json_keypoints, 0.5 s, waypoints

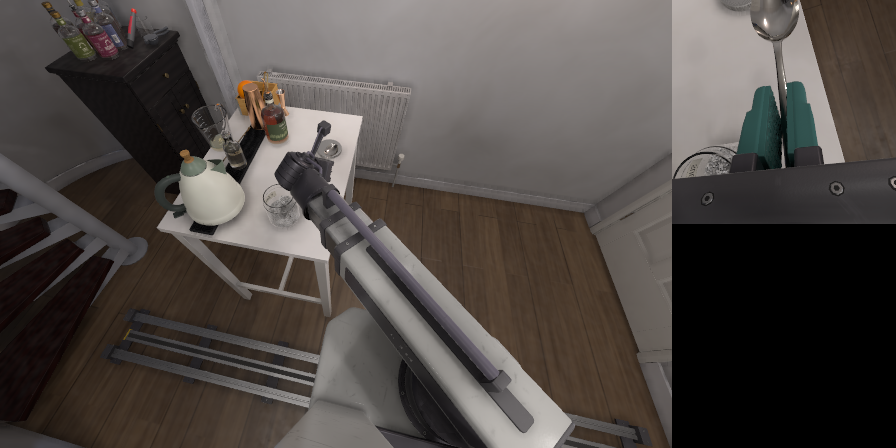R 508 329 1110, 76 -9 -64, -12 -99 0, 9. Base. Camera 22 184 1623, 51 11 -85, 21 -98 0
{"arm": {"points": [417.0, 339.7, 1187.0, 510.1, 343.2, 1110.0, 506.7, 314.8, 1109.9]}, "base": [0.0, 0.0, 0.000]}

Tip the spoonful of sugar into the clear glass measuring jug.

{"arm": {"points": [419.0, 339.4, 1130.4, 510.1, 338.9, 1051.6, 507.7, 318.9, 1051.6]}}
